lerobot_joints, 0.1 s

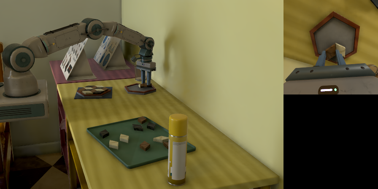R joints -22 69 1 44 -1 67 -7, 715 264 46, 0 1 -100, -48 87 0, 32. Torso joints 523. Base. Camera 182 -1650 592, 24 92 -30, 97 -26 0
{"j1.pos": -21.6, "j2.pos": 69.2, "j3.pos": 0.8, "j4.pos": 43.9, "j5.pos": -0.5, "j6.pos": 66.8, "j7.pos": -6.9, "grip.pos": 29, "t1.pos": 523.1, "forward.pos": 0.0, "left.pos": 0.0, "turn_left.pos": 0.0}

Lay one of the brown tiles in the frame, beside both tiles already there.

{"j1.pos": -21.7, "j2.pos": 69.9, "j3.pos": 0.8, "j4.pos": 43.5, "j5.pos": -0.6, "j6.pos": 66.5, "j7.pos": -6.8, "grip.pos": 0, "t1.pos": 523.1, "forward.pos": 0.0, "left.pos": 0.0, "turn_left.pos": 0.0}
